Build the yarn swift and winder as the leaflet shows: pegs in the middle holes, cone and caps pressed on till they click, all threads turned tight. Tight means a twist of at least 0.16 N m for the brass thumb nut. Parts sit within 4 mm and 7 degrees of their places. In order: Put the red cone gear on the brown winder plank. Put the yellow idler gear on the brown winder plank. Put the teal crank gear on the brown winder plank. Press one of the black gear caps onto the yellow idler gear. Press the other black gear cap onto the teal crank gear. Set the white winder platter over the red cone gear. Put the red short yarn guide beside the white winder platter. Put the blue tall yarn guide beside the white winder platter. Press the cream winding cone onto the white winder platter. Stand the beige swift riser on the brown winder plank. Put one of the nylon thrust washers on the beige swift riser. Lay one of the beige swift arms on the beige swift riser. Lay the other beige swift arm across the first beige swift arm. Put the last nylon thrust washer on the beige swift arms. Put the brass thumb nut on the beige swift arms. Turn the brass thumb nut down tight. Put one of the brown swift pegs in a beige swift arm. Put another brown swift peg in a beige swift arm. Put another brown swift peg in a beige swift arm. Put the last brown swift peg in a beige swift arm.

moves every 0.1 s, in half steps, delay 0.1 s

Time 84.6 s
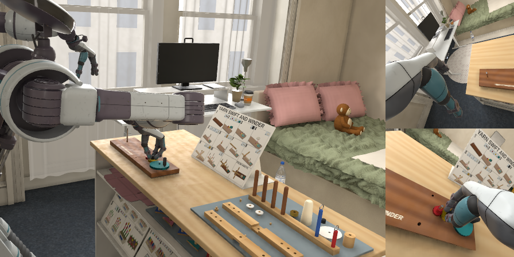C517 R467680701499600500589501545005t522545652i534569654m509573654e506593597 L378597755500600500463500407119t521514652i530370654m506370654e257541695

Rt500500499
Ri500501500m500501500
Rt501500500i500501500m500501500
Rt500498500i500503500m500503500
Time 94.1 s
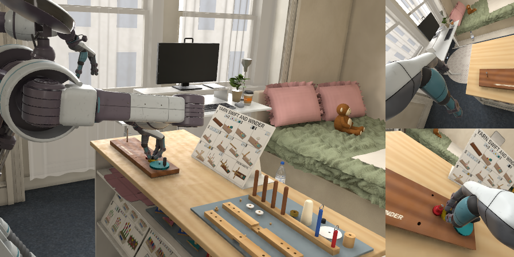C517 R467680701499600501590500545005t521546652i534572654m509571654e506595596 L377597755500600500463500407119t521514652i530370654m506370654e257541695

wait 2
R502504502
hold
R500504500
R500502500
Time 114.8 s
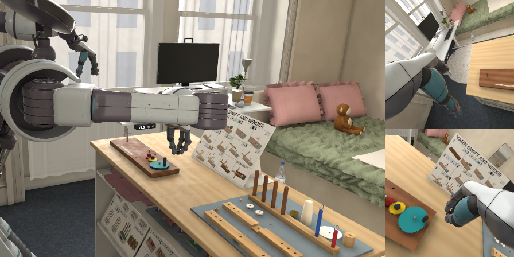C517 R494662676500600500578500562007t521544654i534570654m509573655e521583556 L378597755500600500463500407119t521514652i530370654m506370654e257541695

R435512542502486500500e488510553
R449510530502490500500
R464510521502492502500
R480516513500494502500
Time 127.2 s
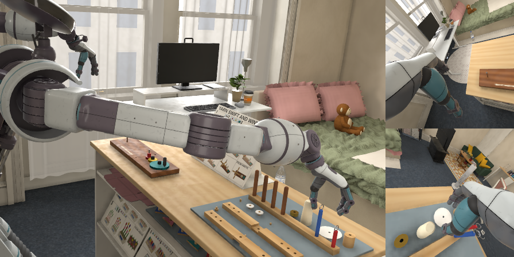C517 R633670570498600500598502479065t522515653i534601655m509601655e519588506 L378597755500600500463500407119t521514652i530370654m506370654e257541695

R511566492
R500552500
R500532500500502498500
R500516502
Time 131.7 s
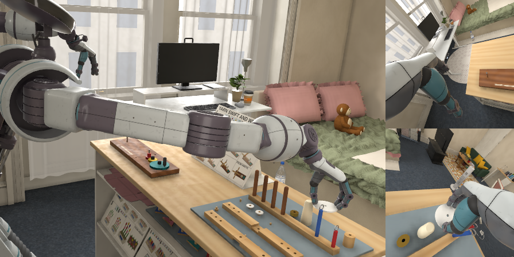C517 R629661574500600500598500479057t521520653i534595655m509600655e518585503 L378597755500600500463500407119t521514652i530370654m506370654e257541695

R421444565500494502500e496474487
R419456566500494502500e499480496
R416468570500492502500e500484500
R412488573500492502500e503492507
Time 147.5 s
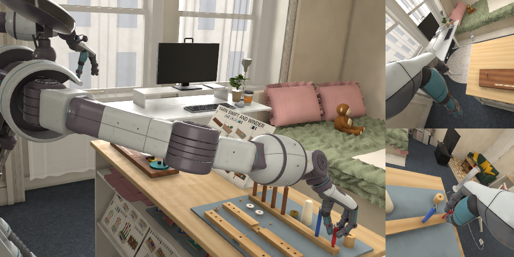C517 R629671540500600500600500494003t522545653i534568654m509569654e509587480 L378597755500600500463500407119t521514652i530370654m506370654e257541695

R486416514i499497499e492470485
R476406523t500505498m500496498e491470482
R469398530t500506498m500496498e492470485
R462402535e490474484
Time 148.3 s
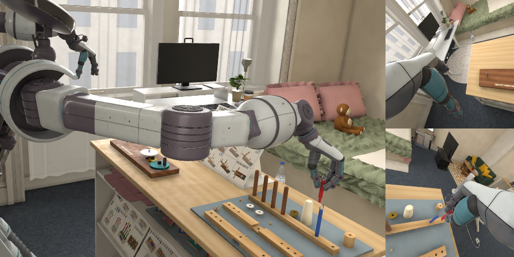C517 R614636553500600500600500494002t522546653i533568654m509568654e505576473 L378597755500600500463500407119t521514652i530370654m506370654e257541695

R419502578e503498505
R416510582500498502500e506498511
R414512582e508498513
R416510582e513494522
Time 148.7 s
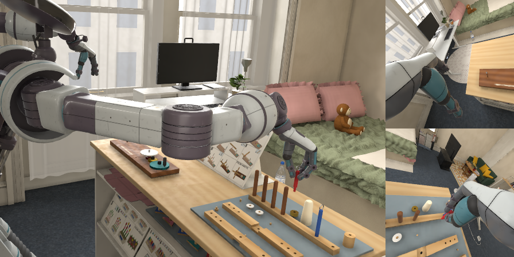C517 R597636569501600500600499495002t522546653i533568654m509568654e505575473 L378597755500600500463500407119t521514652i530370654m506370654e257541695

R415518580e516500527
R416508582e517496531
R415512580500498502500e520500538
R416510582e522496542
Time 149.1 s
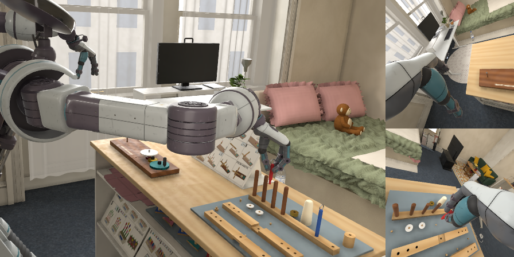C517 R579639586500600500600500495002t522546653i533568654m509568654e508574478 L378597755500600500463500407119t521514652i530370654m506370654e257541695

R417510580e525496550
R416510582e525494550
R415514580500498502500e526502557
R417510580e526496567
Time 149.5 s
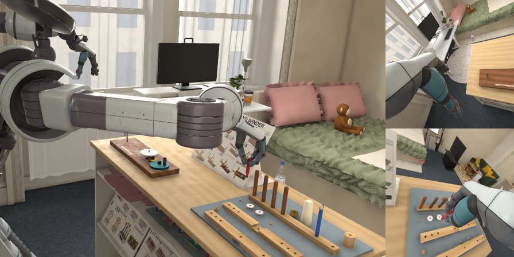C517 R561641602500600500600500496002t522546653i533568654m509568654e513574488 L378597755500600500463500407119t521514652i530370654m506370654e257541695

R417510580
R417510580
R415512580500498502500e524502581
R417510580e521498586
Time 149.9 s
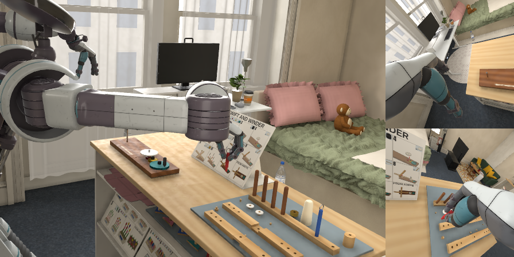C517 R543643619500600500600500497002t522546653i533568654m509568654e518574503 L378597755500600500463500407119t521514652i530370654m506370654e257541695

R417508580e518498590
R415510580500498500500e515502598
R415512580e513506601
R417512580e508506606
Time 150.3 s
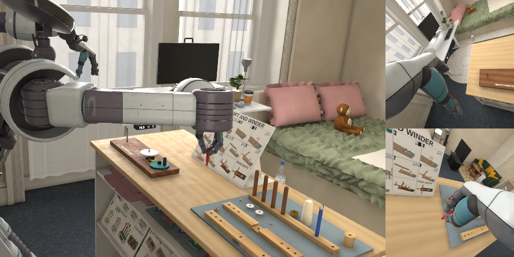C517 R525645636500600500600500498002t522546653i533568654m509568654e522574522 L378597755500600500463500407119t521514652i530370654m506370654e257541696

R416510582e503506608
R417510580500498502500e497508611
R415510580e493510610
R417510580e487512611
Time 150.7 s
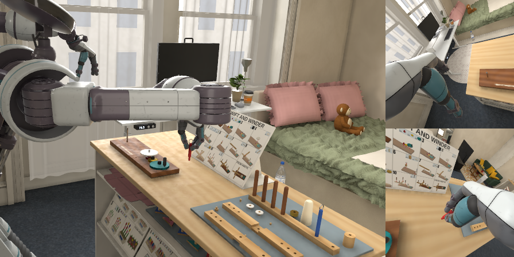C517 R507647652499600500600501499002t522546653i533568654m509568654e523575544 L378597755500600500463500407119t521514652i530370654m506370654e257541696

R415510580500498500500e480490614
R415510580t499506498e474472613
R415510580500498500500e463460618
R417510580e458462615
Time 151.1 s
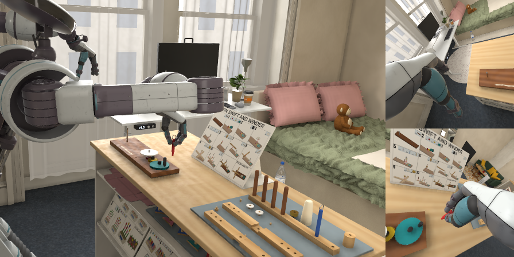C517 R489650669499600500600501500002t522546653i533568654m509569654e519574568 L378597755500600500463500407119t521514652i530370654m506370654e257541695

R417512578e455484608
R415518578e454510602
R417516578502498500500e450520597
R419520576e447522595
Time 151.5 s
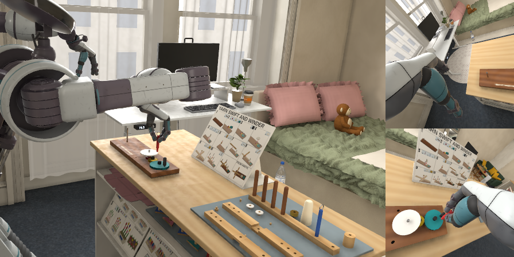C517 R471652686499600499600501500002t521546653i533568654m509569654e509570592 L378597755500600500463500407119t521514652i530370654m506370654e257541695

R420520574500498500500e441522592
R424518571e445544578
R433514564e454574562
R446516548e462568547
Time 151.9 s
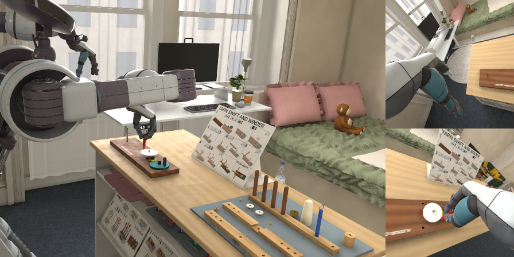C517 R455656701499600499600501501002t521546653i533568654m509569654e497576611 L377597755500600500463500407119t521514652i530370654m506370654e257541695

R460514536
R474514526
R481522515502498500500
R491534509e491536505
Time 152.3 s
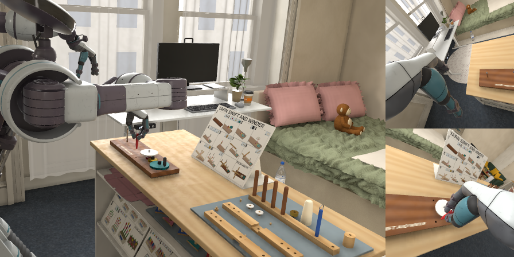C517 R447660708499600499600501501002t521546653i533568654m509569654e489586619 L378597755500600500463500407119t521514652i530370654m506370654e257541695

R497542504e494544499
R500540500e496542497
R500528500e498536498
R500516498e499532496
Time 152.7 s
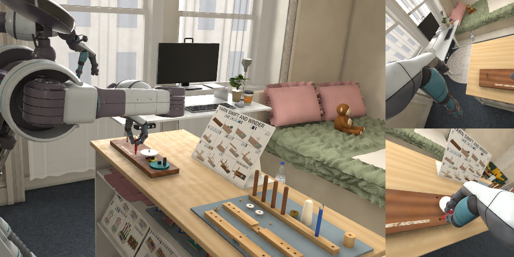C517 R446667709499600499600501502002t521546653i533568654m509569654e488593620 L378597755500600500463500407119t521514652i530370654m506370654e257541695

Re499526496
R500500500
hold
hold
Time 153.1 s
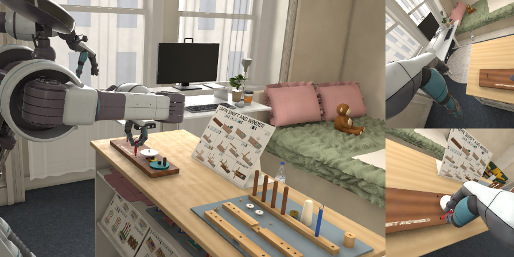C517 R446669709499600500600501502002t521546653i533568654m509569654e488599619 L378597755500600500463500407119t521514652i530370654m506370654e257541695

hold
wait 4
R502502502
R502506502500500498500
R500508502
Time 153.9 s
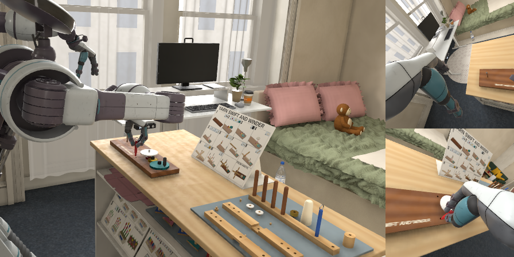C517 R446669709499600500600501502002t521546653i533568654m509569654e488599619 L378597755500600500463500407119t521514652i530370654m506370654e257541695

R500508500
R500508500
R500510500
R500510500
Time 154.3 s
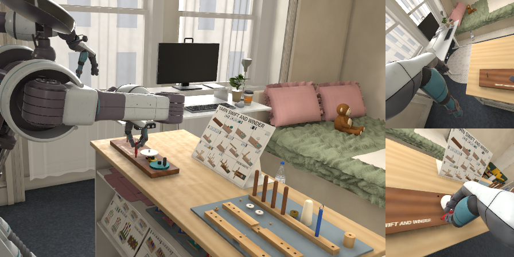C517 R446671709500600500600500502002t521546653i533568654m509569654e488600619 L378597755500600500463500407119t521514652i530370654m506370654e257541695

R500510500
R500512500
R500512500
R500512500
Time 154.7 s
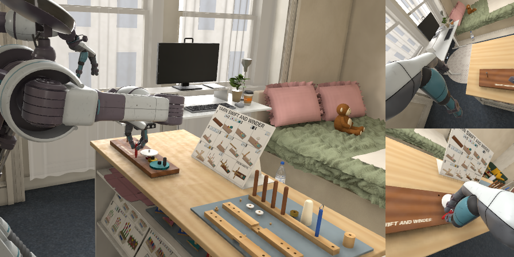C517 R446673709500600500600500502002t521546653i533568654m509569654e487601619 L378597755500600500463500407119t521514652i530370654m506370654e257541695

R500512500e496518499
R500510500e496522499
R500504500i500498500m500495498
hold
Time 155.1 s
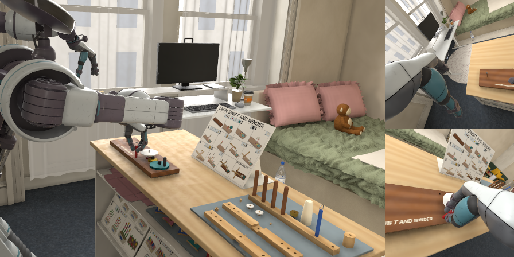C517 R446675709500600500600500502002t521546653i533568654m509569654e487604619 L378597755500600500463500407119t521514652i530370654m506370654e257541695

hold
hold
Rt499503500i500499500m500498499
Rt500501500i500501500m499500500
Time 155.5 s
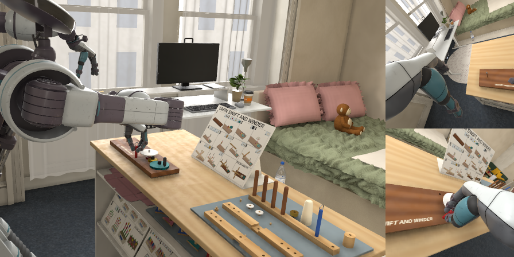C517 R446675709500600500600500502002t521546653i534567655m509568654e487605619 L378597755500600500463500407119t521514652i530370654m506370654e257541695

Rt500500499m500501500
Rt500499500i500501500m500501500
Rt500499500i500501500m500501500
Rt500498500i500502500m500501500
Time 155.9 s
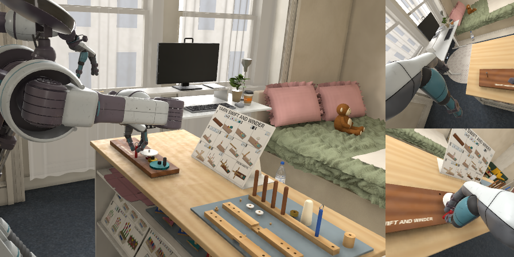C517 R446675709500600500600500502004t521544653i534568655m509570655e487605619 L378597755500600500463500407119t521514652i530370654m506370654e257541695

Rm500502500
Rt500499500i500502500
Rt500501500i500502500m500502500
Ri500503500
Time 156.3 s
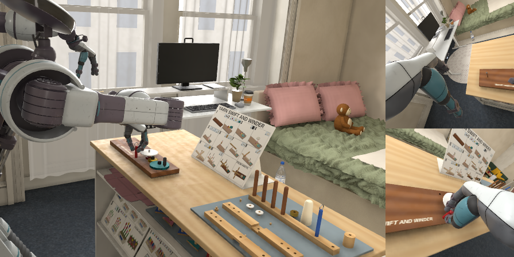C517 R446675709500600500600500502008t521543653i534571655m509572655e487605619 L378597755500600500463500407119t521514652i530370654m506370654e257541695

Ri500502500
hold
hold
R500490500t500497501i500502500m500503500
R500478500
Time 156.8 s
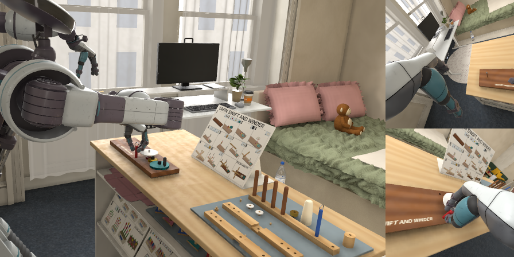C517 R446675709500600500600500502009t521544653i534573655m509573655e487605619 L378597755500600500463500407119t521514652i530370654m506370654e257541695

R500456500m500502500
R503442496t500499500
R514436488t500496500i500503500m500503500e518464491
R528446474e528466478
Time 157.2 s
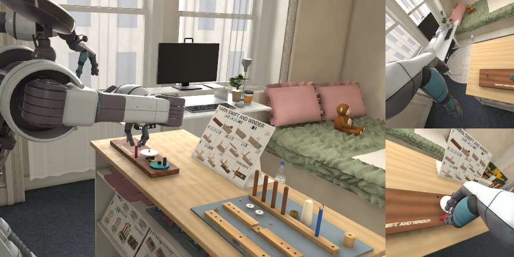C517 R446667709500600500600500502013t521541654i534575655m509575655e488601618 L378597755500600500463500407119t521514652i530370654m506370654e257541695

R552462453498500500500i500503500e546466454
R570478438e558440438
R582488428e564404427
R585490422500498500500e559390422
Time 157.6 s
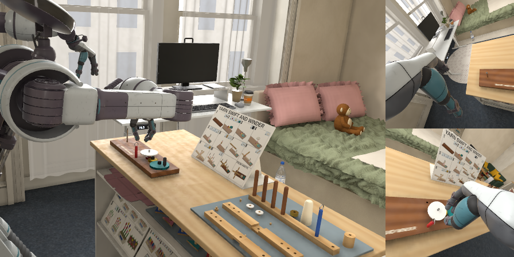C517 R456659701500600500600500502020t521537654i534578655m509578655e497592610 L378597755500600500463500407119t521514652i530370654m506370654e257541695

R585492420e556420412
R585492420e554458403
R587492421498500502500e550480399
R587492421e545484396
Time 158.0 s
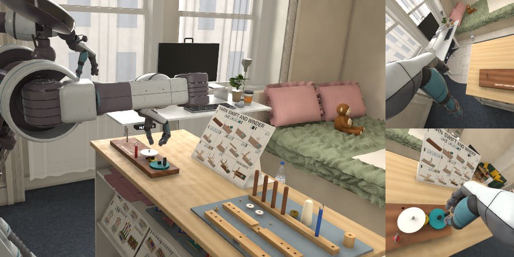C517 R474657684501600500600499503020t521537654i534578655m509578655e509575592 L377597755500600500463500407119t521514652i530370654m506370654e257541695

R587494423e541486393
R587492423500498500500e533486394
R585494422e529488389
R585492422e524486388
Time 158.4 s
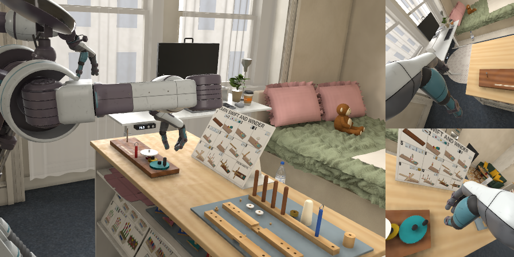C517 R493656668500600500600500504020t521537654i534578655m509578655e518573569 L378598755500600500463500407119t521514652i530370654m506370654e257541695

R585494420e517490389
R585492420498498500500e511488390
R585492422e507506388
R585494422e503514387
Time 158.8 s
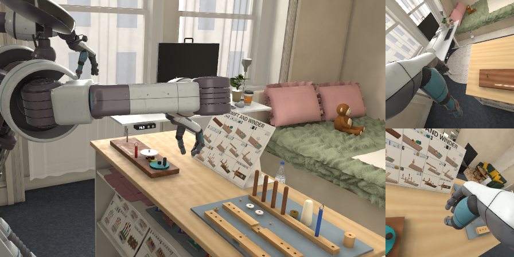C517 R511654651500600500600500505020t521537654i534578655m509578655e522570546 L378597755500600500463500407119t521514652i530370654m506370654e257541695

R587494421e497508390
R587494421500498500500e492496396
R585494420e487496399
R583494420e484502406
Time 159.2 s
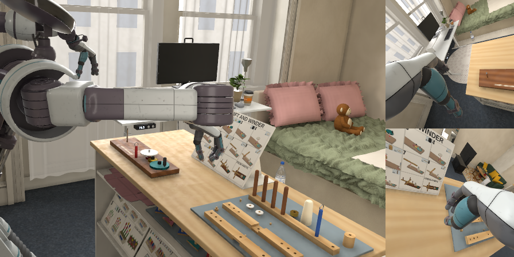C517 R529652635500600499600500506020t521537654i534578655m509578655e522571523 L378597755500600500463500407119t521514652i530370654m506370654e257541695

R585488422e480500408
R585494422e479504416
R587494423500498500500e476502419
R585494422e475502425
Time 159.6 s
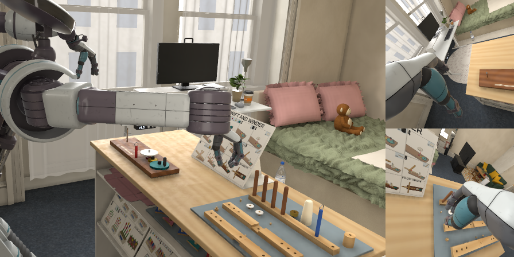C517 R547651618500600499600500507020t521537654i534578655m509578655e518571504 L378597755500600500463500407119t521514652i530370654m506370654e257541695

R585492422e475502429
R585494420e475504437
R585492420502498498500e473504439
R585490422e474504445
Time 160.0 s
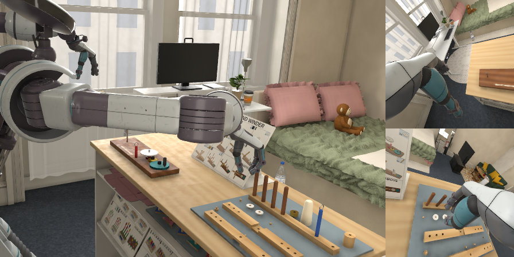C517 R566650602499600499600501508020t521537654i534578655m509578655e513572489 L378598755500600500463500407119t521514652i530370654m506370654e257541695

R585494422e479506456
R585494422500500500500e482508463
R585492422500498500500e483506467
R585494422e486500475
